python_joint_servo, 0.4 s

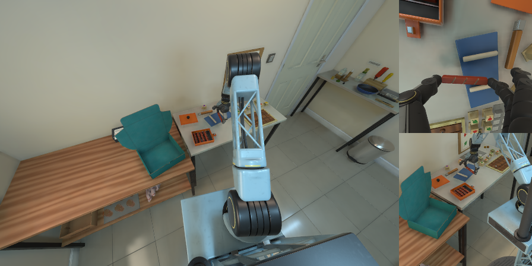R joints 10 53 -7 86 16 34 -33, 838 -196 94, 16 2 -99, 98 10 16, 103, tips 0 -66 176, 30 105 171, 0 60 178, -30 103 172. Torso joints 611. Camera 15 186 918, 63 -14 -77, -22 -98 0
arm.servo_j([0.182, 0.916, -0.128, 1.501, 0.282, 0.595, -0.574])
arm.gripper.move(0.103)
arm.move_thumb(0.000, -0.066, 0.176)
arm.move_index(0.030, 0.105, 0.171)
arm.move_middle(0.000, 0.060, 0.178)
arm.move_ring(-0.030, 0.103, 0.172)
torso.move(0.611)

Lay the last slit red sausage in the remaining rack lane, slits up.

arm.servo_j([0.142, 0.776, -0.056, 1.835, 0.355, 0.287, -0.545])
arm.gripper.move(0.089)
arm.move_thumb(0.000, -0.062, 0.177)
arm.move_index(0.030, 0.112, 0.167)
arm.move_middle(0.000, 0.056, 0.179)
arm.move_ring(-0.030, 0.112, 0.167)
